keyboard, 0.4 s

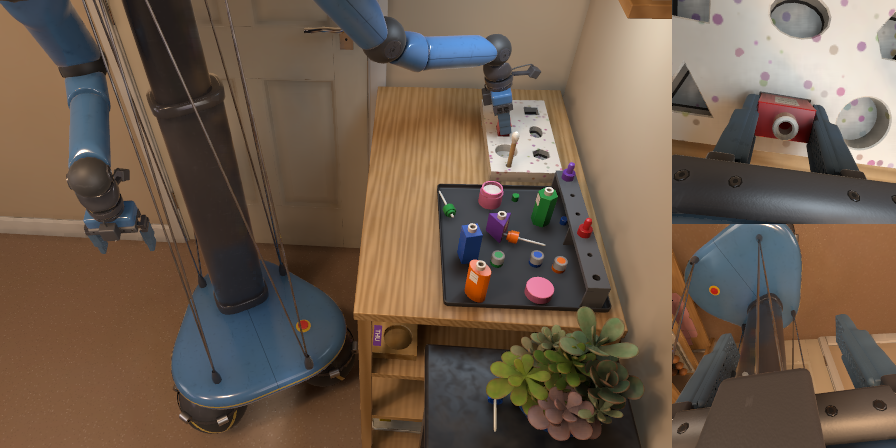R -495 903 821, -3 99 14, -100 -2 -6, 94. L 410 941 1251, 25 97 -3, -11 0 -99, 46. Base. Camera 1821, -3 72 69, 100 5 0

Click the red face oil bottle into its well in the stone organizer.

L> r13 l1 x9
